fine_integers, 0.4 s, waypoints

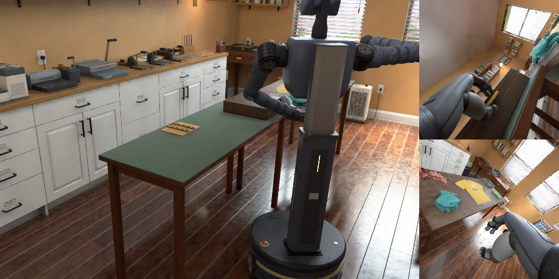R 520 -399 1103, 17 -3 -98, 97 -16 18, 39, tips 15 20 124, 24 74 126, 7 74 125, -10 40 66, -21 39 59. L 547 24 848, 80 40 -44, -55 20 -81, 27, tips 15 -26 124, 24 -67 125, 6 -68 125, -10 -41 65, -22 -39 59. Base. Camera -1725 606 1510, 93 -6 -37, -5 -100 3
52015,-39852,110297,22898,19409,1718,3936,1485,1960,12431,2397,7395,12559,653,7397,12527,-1033,4012,6582,-2144,3925,5921,54668,2418,84784,-14685,14370,-4175,2671,1530,-2589,12435,2359,-6710,12500,640,-6812,12514,-992,-4108,6520,-2152,-3882,5891,0,0,0

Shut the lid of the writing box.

52023,-39829,110302,22896,19408,1715,3920,1497,1954,12432,2393,7358,12556,649,7356,12522,-1041,4013,6574,-2158,3947,5859,53854,1725,84852,-14688,14372,-4174,2848,1530,-2491,12436,2369,-6773,12512,632,-6878,12509,-992,-4008,6600,-2061,-3891,5989,-3,0,-4
